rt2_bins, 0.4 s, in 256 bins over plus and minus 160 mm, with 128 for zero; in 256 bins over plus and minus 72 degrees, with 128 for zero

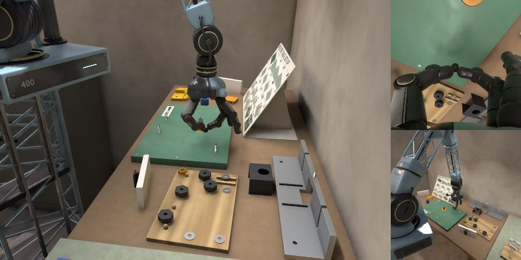R 509 287 91, 0 0 -100, 67 74 0, 6, tips 0 -17 158, 30 97 175, 0 13 160, -30 95 176. Base. Camera 943 -490 518, -47 77 -44, 86 52 -1

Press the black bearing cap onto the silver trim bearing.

0 84 189 128 128 128 146 255 128 128 128 128 127 128 128 128 128 128 128 128 128 128 128
